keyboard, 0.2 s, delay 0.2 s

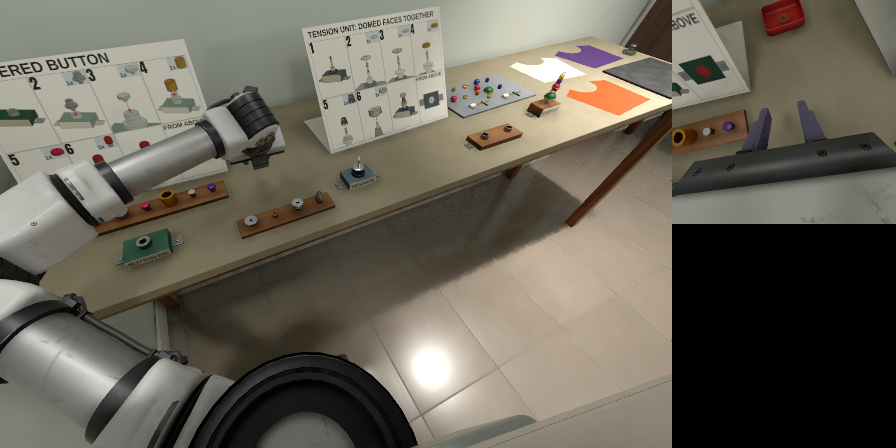R -185 408 542, -25 76 60, 92 0 38, 38. Base. Camera 1351, 0 77 64, 100 0 0

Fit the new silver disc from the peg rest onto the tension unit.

> d1 f4 s45 k1
